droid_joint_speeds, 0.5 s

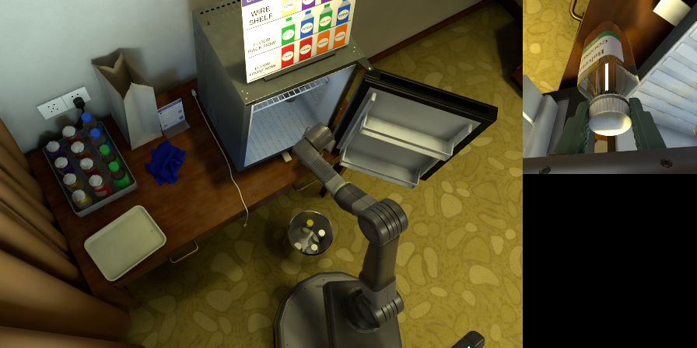R joints -29 34 73 -22 63 68, 637 160 899, 34 -20 -92, 51 86 0, 38. Torso joints 270. Base. Camera -70 536 2343, 38 -10 -92, -6 -99 9

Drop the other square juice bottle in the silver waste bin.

[-0.01, -0.14, 0.03, 0.04, 0.05, -0.15, 0.70, 0.000, 0.000, 0.000, 0.000]
